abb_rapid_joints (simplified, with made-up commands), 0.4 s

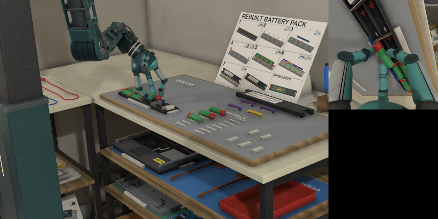R joints -42 9 85 -50 -96 -78, 426 160 53, 22 -6 -97, -47 87 -15, 30, tips 0 -27 153, 14 8 155, -23 14 153. Torso joints 822. Base. Camera -549 -1343 594, 53 79 -32, 81 -58 -6
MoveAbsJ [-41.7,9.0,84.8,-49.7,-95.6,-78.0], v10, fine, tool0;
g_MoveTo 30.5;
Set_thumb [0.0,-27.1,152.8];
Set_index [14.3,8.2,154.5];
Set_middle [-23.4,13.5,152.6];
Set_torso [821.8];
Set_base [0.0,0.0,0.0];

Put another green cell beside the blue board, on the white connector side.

MoveAbsJ [-40.8,8.0,86.0,-48.2,-94.1,-77.6], v20, fine, tool0;
g_MoveTo 15.1;
Set_thumb [0.0,-26.2,152.0];
Set_index [4.3,2.3,150.4];
Set_middle [-21.5,12.6,151.9];
